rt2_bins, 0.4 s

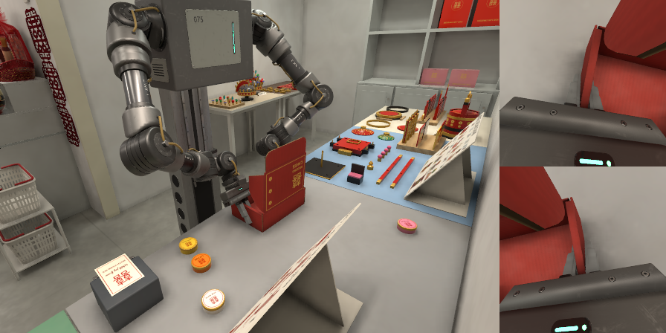R 371 -107 25, 58 0 -82, 0 -100 0, 10. L 367 118 23, 56 0 -83, -1 -100 0, 9. Base. Camera 918 -626 577, -65 63 -43, 71 71 -4

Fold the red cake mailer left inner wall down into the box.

0 151 127 129 127 129 129 240 151 127 129 128 128 128 240 128 128 128
